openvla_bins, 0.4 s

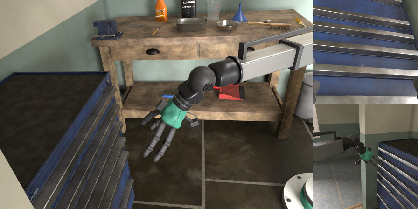R -21 105 775, -59 71 39, 9 54 -84, 126, tips 18 -74 147, 18 74 146, -18 74 147, -18 -74 147. Camera 559, -8 -84 -54

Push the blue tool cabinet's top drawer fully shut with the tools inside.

done
